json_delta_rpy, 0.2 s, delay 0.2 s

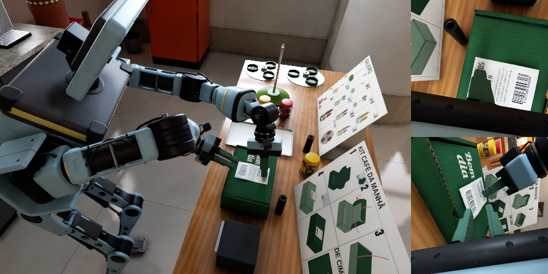R 551 -1 112, 90 -21 -38, 36 -10 93, 25. L 662 -26 91, 8 -45 -89, -95 23 -20, 0. Base. Camera 482 -669 856, -3 73 -68, 100 4 1

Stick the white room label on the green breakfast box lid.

{"right": {"position": {"x": -21.7, "y": -20.7, "z": 24.8}, "rotation": {"roll": 0.1, "pitch": 0.0, "yaw": 0.2}, "grip": 0.47}, "left": {"position": {"x": -20.7, "y": 4.9, "z": 3.3}}}
